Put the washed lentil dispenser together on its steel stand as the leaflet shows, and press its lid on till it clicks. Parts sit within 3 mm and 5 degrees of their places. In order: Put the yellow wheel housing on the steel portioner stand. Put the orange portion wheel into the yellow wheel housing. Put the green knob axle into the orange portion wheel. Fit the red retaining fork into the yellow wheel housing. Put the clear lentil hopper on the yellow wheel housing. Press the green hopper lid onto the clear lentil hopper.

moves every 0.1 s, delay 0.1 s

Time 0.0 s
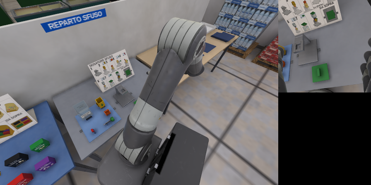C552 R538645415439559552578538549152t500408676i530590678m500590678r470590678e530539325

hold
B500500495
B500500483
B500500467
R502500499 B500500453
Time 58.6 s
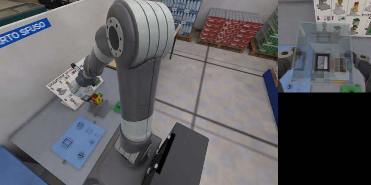C552 R407638377439577521543510590084t500443676i530595676m500550678r470595676e502525304

R517506529499501499500
R510514517499501499500
R504517508
R501512502500500500500
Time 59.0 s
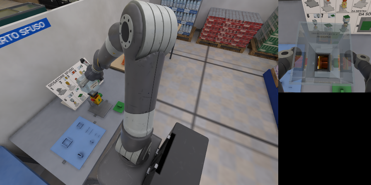C552 R414643388440578519544512589084t500443676i530595676m500550678r470595676e507529316

hold
hold
hold
R500503500500501499500
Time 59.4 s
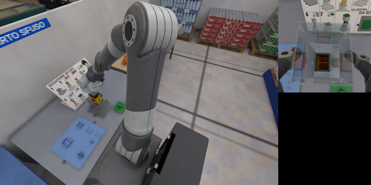C552 R414644388440577519544512589084t500443676i530595676m500550678r470595676e507529317

R499506500
R499506500
R500505500500500499500
R500503501
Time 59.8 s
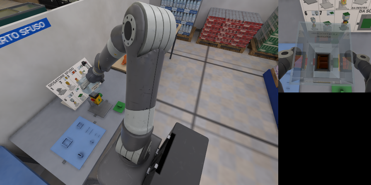C552 R414647388441578520545511589084t500443676i530595676m500550678r470595676e507530318

R499501503
R499500503501500500500
R499500502502500501500
R500502497504500502500
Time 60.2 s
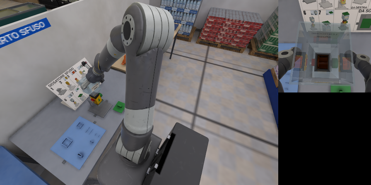C552 R413647389441578520544510589084t500443676i530595676m500550678r470595676e506530319

R503504491506500502500
R504505489507500502500
R503505489507500502500
R502504492506500501500
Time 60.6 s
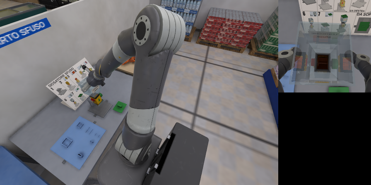C552 R414650385439574528544502590084t500443676i530595676m500550678r470595676e516533322

R502502496503500501500
R501501498
hold
hold
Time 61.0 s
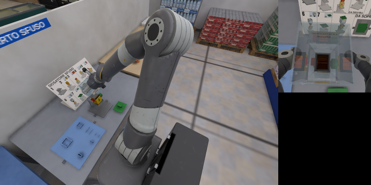C552 R415650384438572530544500590084t500443676i530595676m500550678r470595676e519534323

hold
Rt500508500m500488499
Rt500499500m500499500
R500499500t500499500m500501500
R500496500t500499500m500501500
R500486499
R500477499
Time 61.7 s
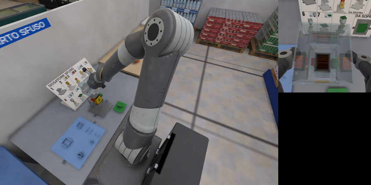C552 R415650384438573530544500590088t500441676i530595676m500552678r470595676e519534322

R500479499
R500486500
R501489502t500487500i500530481m500499500r500530481
R501489501t500490501i500528483m500494500r500528482
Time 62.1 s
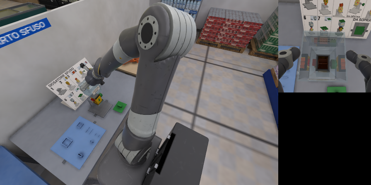C552 R415641384438573530544500590088t500440676i530595676m500552678r470595676e515529313

R501489499501500501500t500496501i500516490m500497500r500516490e496496487
R501490499t500505501i500497502m500493500r500495503
R503493498499500499500t500501499i500505496m500512500r500505496e477491479
R503491500t500503499e456487467
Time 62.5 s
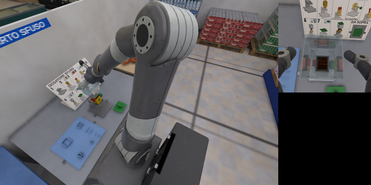C552 R415636384438572531544500590090t500434677i530617664m500547678r470615664e509525303

R505486500501499501500t500503499e448489459
R513485500
R524490501501500502500i500502498e462499469
R535503500e492500490
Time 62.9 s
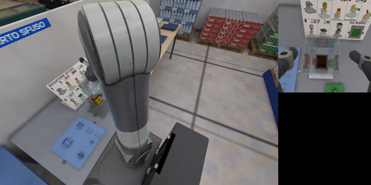C552 R420631384438572531544499590100t500436676i530623658m500560678r470624657e488522287

R543517499500499502500e516499509
R545528500500499503500e529501523
R541536500501499502500i500503497e533504532
R534542499501499501500e533507539
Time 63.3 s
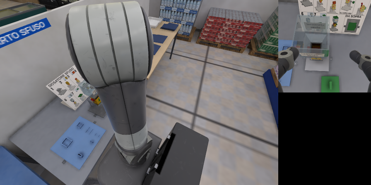C552 R436637384435569531543500590100t500437676i530623659m500560678r470624657e495522291

R528547499e532511546
R524550501500500501500e536517551
R521551501e537524552
R518551499501500501500e531528551
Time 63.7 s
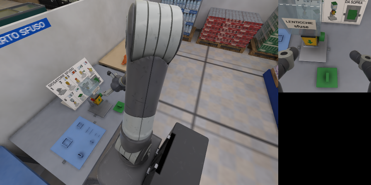C552 R450660384432567531542501591100t500437676i530622659m500560678r470624657e515531317

R514551498
R511552498501500500500
R510551499
R508546499500500501500e524542539
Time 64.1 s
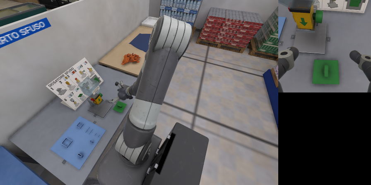C552 R455680383431565531541500591100t500437676i530622659m500560678r470624657e525543334

R504540499e520539531
R503531500501500500500
R501521500
R500510500
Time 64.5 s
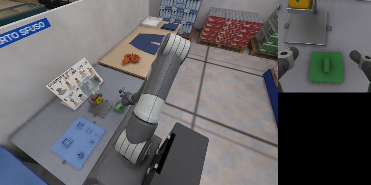C552 R457698383430564531541500591100t500437676i530622659m500560678r470624657e534560349

hold
hold
hold
hold
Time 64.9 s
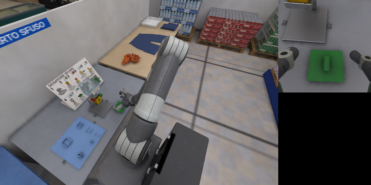C552 R457701383430564531541500591100t500437676i530622659m500560678r470624657e534562351

R500504500t500506500i500502498m500494500
R501509501t500512500m500488500
R501514502m500488500
R501517502t500508500m500488500
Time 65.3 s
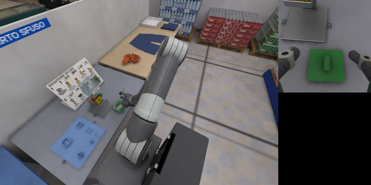C552 R458703384430564531541500591090t500442676i530622660m500556678r470624657e534564352

R501519502t500505500m500488500e505519511
R501519502t500506500m500488500e507520510
R502518502t500511500m500488500
R501516502t500512500m500488500
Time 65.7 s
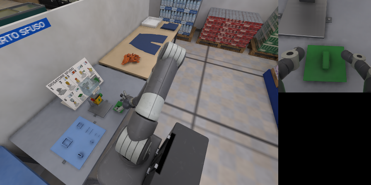C552 R458712385430564531541500591065t500451676i530621660m500539678r470624657e537575358

R501514501t500512500m500488500
R501513501t500512500m500488500
R501511501t500513500m500488500
R500508501t500513500m500488500
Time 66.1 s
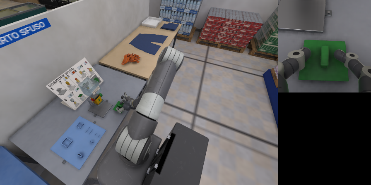C552 R458718385430564531541500591041t500463676i530621660m500527678r470624657e537579360

R500504501t500513500m500495500
R500502500t500513500m500495500
Rt500504498m500494498
R500500500t500509496i500500499m500482493r500497502
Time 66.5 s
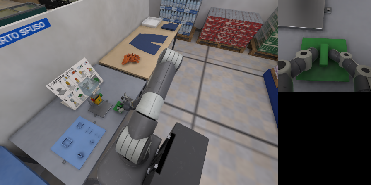C552 R458720386430564532541500591015t500479676i530621660m500517678r470624657e537581362

Rt500516492i500497503m500471486r500494505
Rt500513495i500493506m500480492r500493506
R500498500t500509497i500493506m500486495r500492506
R500488500500499500500i500493505r500492506e503489493
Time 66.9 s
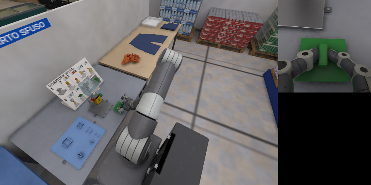C552 R458720386430564532541500591010t500479675i530617664m500513677r470620661e536581361

R500475500500497500500i500494504r500492506e505477485
R500463501500492501500r500492505e506468478
R501458502499488501500t500510496m500484493r500492505e490459479
R501454503499485500500t500513495i500502498m500481491r500492505e465451483
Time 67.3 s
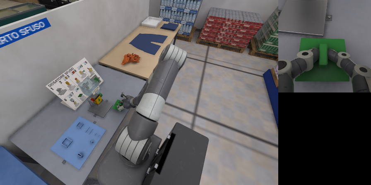C552 R458710386428564528536500593010t500479675i530606672m500513678r470610669e538572356

R499451503499483500500t500515494m500477489r500492504e456452482
R498448502499482501500t500518492m500473486e464460479
R500446501498482501500t500520491m500470484r500496502
R501445503498482501500t500521491m500468483r500495502
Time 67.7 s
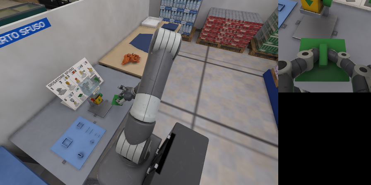C552 R459686386423564507510501600009t500480675i530602674m500513677r470599674e520548344

R499446503498482501500
R499446502498481501500
R500445502499481501500
R498445503499481501500
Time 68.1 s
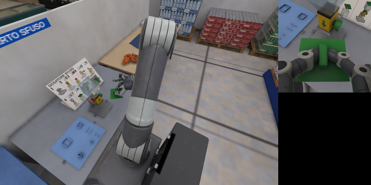C552 R459662387424564485483503599009t500480675i530602674m500512677r470595676e514539334

R495445503498481501500
R490448502498481502500
R484451502498480502500
R474457502498480501500
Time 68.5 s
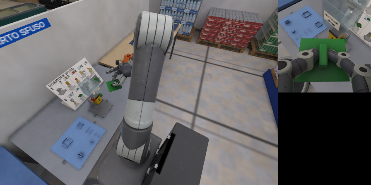C552 R457641387430563467460503592009t500480675i530602674m500512677r470595676e511537332

R463465501498481501500
R453475500498481501500
R447484500498481501500
R445492499498482501500t500518492i500506496m500472485r500499501
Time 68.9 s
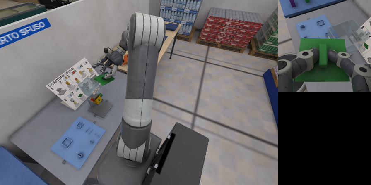C552 R442625387442562447436505576009t500480675i530602674m500512677r470595676e505540337

R446498498498483502500t500512495i500505497m500480490r500497501
R453505498499485502500r500498501
R464512498500487501500t500515494i500505497m500476488
R477516499500489501500t500518493i500504497m500473486r500501499
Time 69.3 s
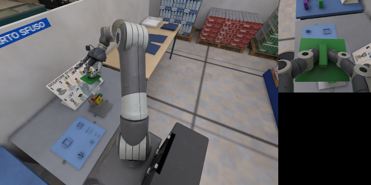C552 R418625386459560431416506554010t500479675i530604673m500513677r470593677e491554353

R488518500499491501500t500520491m500469483
R496515500499495500500t500521491m500468482r500501499
R499507500500498500500
Rr500501500
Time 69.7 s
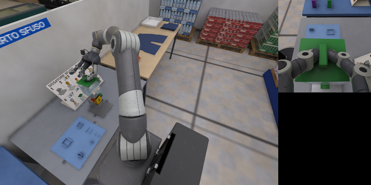C552 R413632385467559426411506545009t500480675i530602674m500512677r470593676e487560358

Ri500506496
hold
hold
R500503499500502501500
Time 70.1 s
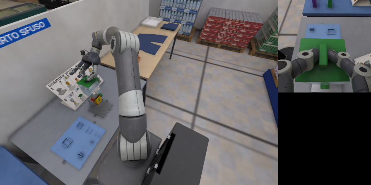C552 R413632386467559426410506544009t500480675i530602674m500512677r470595676e487560358

R500506499500503502500
R501507500
R501505500
R499504501
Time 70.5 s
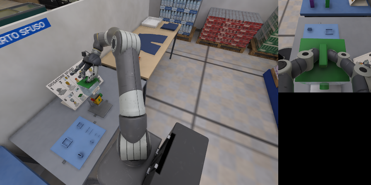C552 R413634386464558427412504547009t500480675i530603674m500512677r470594676e488560358

R499502503
R499501505
R499500504501500500500
R499501501503500501500
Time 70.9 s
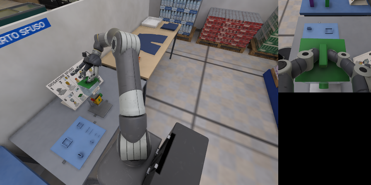C552 R413635387464558427412504547009t500480675i530603674m500512677r470594676e488561359

R500503498505500502500
R502504496505500501500
R502505496504501501500
R501503498
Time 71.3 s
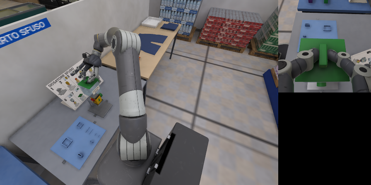C552 R413636386463562430411500546009t500480675i530603674m500512677r470594676e488559357

R501501499501500500500
R500502500
hold
hold
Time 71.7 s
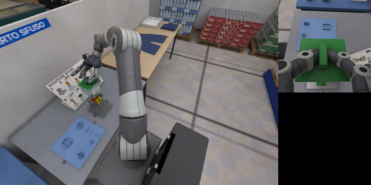C552 R413637386463563432412498547009t500480675i530603674m500512677r470594676e489557356

R500503499
R500504499
R500506499
R499509499
R499510499
R500510499
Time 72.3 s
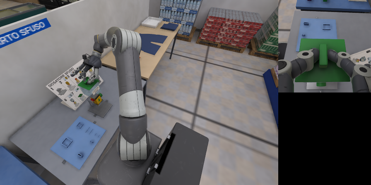C552 R412637386462563432412499547009t500480675i530603674m500513677r470594676e488557356

R500511499
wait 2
R500507500
R500503501
R500501501
R501499500
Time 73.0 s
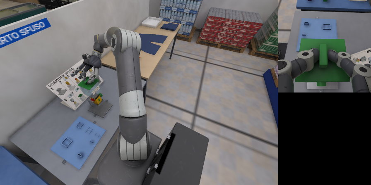C552 R413637386463563432412499547009t500480675i530603674m500512677r470594676e489557356

R501497500
R500495500
hold
R500498500
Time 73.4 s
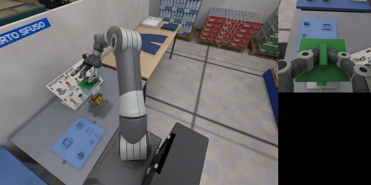C552 R413636386463563432412499547009t500480675i530603674m500512677r470594676e489557355

hold
hold
R500502499
R500504499
R500504500
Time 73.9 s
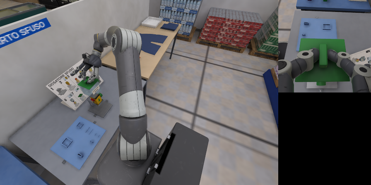C552 R413636386463563432412498547009t500480675i530603674m500512677r470594676e489557356

hold
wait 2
R500500500t500511496i500503498m500483492
Rt500501500i500501500m500499500
R500499500t500498500m500501500
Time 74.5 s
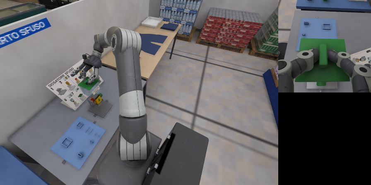C552 R413637386463563432412499547009t500480675i530603674m500513677r470594676e489557356

R500497500t500497500m500502500
R500489500t500497499m500503499
R500480500t500492500i500506496m500511500r500509496
R502471504t500491500i500514491m500512500r500517491
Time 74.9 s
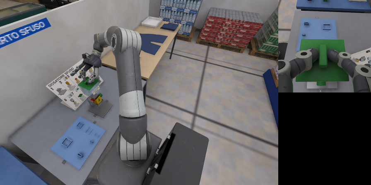C552 R413635386463563432412499547015t500477675i530603673m500515678r470594676e489556355

R505466510t500495501i500516488m500509501r500517491
R510469520t500499501r500516489
R513475527i500510492r500514489
R513484528r500511491
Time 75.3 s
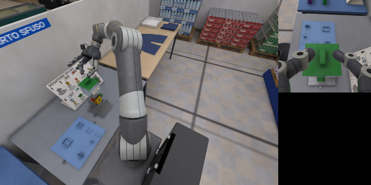C552 R416622391463564433412498547033t500470676i530618663m500526678r470613667e490555354

R512489526i500504496r500508494
R509492520
R507495514i500501499
R503498507
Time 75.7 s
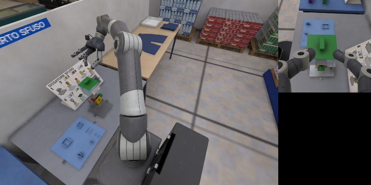C552 R421615402463563432412498547032t500471676i530623658m500526678r470625657e490563360

R501499502
hold
hold
hold
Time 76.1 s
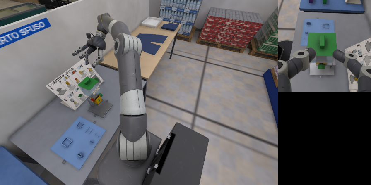C552 R422615404463563432412498547032t500471676i530625657m500526678r470625657e489565361

hold
hold
hold
hold
